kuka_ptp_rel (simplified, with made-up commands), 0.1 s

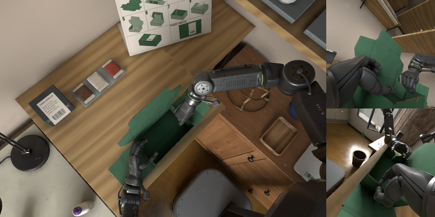R joints 83 38 -101 85 119 -56 -53, 501 -103 46, -13 -4 -99, 2 100 -4, 0, tips 15 27 91, 16 43 92, 5 38 52, -8 36 47, -18 35 42. L joints 55 48 -94 86 48 43 76, 524 82 81, 1 -99 -14, -86 6 -50, 52, tips 20 -7 105, 18 -72 105, 3 -72 105, -10 -73 102, -13 -52 89. Torso joints 798. Base. Camera 442 169 943, 17 -26 -95, -72 -69 6

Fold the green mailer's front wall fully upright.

R: PTP_REL {A1 0.29, A2 3.71, A3 1.39, A4 3.92, A5 -0.29, A6 4.00, A7 2.52}
R: GRIP(9.9)
R: SET_thumb({thumb_x 0.0, thumb_y -4.0, thumb_z 0.0})
R: SET_index({index_x -0.3, index_y 5.6, index_z -0.7})
R: SET_middle({middle_x 0.0, middle_y 0.0, middle_z 2.0})
R: SET_ring({ring_x 0.1, ring_y 0.7, ring_z 1.5})
R: SET_little({little_x -0.3, little_y -0.5, little_z 2.1})
L: GRIP(56.3)
